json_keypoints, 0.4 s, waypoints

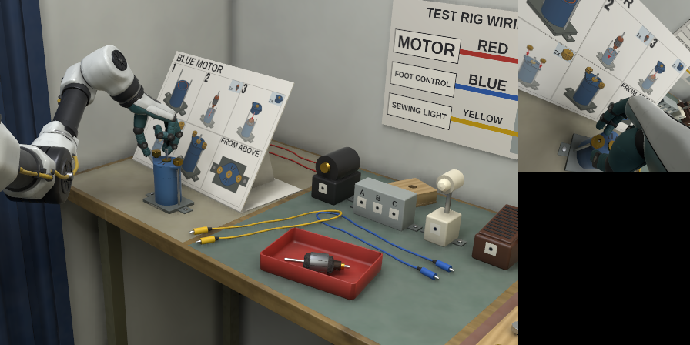R 670 -270 979, 0 0 -100, 57 -82 0, 30, tips 14 24 124, 24 69 125, 6 69 126, -10 40 62, -21 39 58. Base. Camera -664 -590 1477, 92 7 -38, 8 -100 2
{"arm": {"points": [669.5, -269.5, 1099.2, 655.5, -249.7, 979.1, 683.9, -290.3, 979.3], "thumb": [14.5, 24.5, 123.9], "index": [24.1, 69.2, 125.4], "middle": [6.5, 69.0, 125.6], "ring": [-9.9, 40.1, 62.4], "little": [-21.4, 38.9, 57.6]}, "base": [0.0, 0.0, 0.000]}

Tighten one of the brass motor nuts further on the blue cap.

{"arm": {"points": [667.7, -273.9, 1132.7, 651.9, -254.9, 1012.8, 682.5, -292.8, 1012.6], "thumb": [14.8, 25.1, 123.9], "index": [24.1, 69.3, 125.8], "middle": [6.5, 68.8, 125.7], "ring": [-9.9, 40.1, 65.7], "little": [-21.4, 38.9, 59.7]}, "base": [0.1, -0.1, 0.000]}
